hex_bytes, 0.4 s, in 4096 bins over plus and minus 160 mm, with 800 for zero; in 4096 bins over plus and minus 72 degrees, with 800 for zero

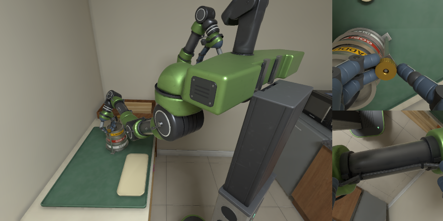R 233 183 843, 0 100 0, -66 0 75, 126, tips 0 -75 146, 12 74 147, -12 74 147. L -371 654 902, 0 100 -1, -69 0 -73, 22, tips 0 20 145, 12 -19 146, -12 -19 146. Base. Camera 1697, 2 48 88, 100 -3 0

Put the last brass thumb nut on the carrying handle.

8008008008008008000008008008008008008008008008007EF8087D580B7F9890F548007DE7F780080F8008007F2805800800800
